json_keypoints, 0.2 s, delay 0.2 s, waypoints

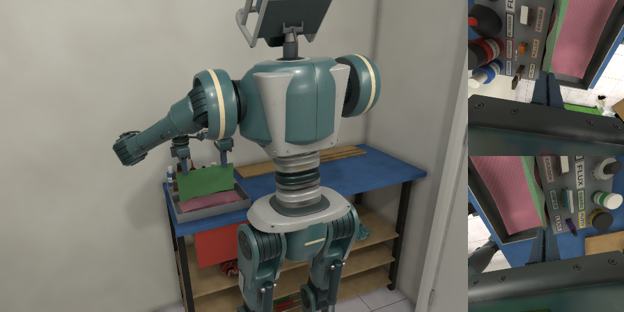R 464 82 143, 0 0 -100, 100 -1 0, 2. L 463 252 144, -1 0 -100, -100 2 1, 2. Base. Camera -747 416 685, 88 -28 -37, -32 -94 -6
{"right": {"points": [464.2, 81.9, 263.1, 453.2, 82.3, 143.1, 475.4, 82.0, 143.1]}, "left": {"points": [463.9, 251.8, 264.2, 452.2, 251.9, 144.3, 474.4, 251.5, 144.2]}, "base": [0.0, 0.0, 0.000]}

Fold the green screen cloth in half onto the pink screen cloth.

{"right": {"points": [464.3, 82.1, 263.8, 454.1, 82.3, 143.8, 474.0, 82.1, 143.8]}, "left": {"points": [463.9, 252.4, 264.2, 453.3, 252.0, 144.3, 473.2, 251.7, 144.2]}, "base": [0.0, 0.5, 0.000]}
